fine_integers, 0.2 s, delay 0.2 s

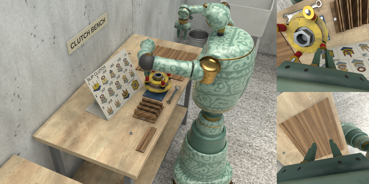R 370 -390 216, 0 0 -100, -98 20 0, 43. L 452 71 161, 0 -1 -100, 53 85 0, 16. Base. Camera -143 1514 1273, 32 -70 -63, -91 -41 -1
36952,-39046,21600,-19887,24317,7,4284,45185,7126,16121,8626,30179,-91,1593,0,0,0

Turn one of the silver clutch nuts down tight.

36925,-39006,21617,-19891,24321,-2,4284,45194,7195,16082,20641,23657,-57,0,4,7,0
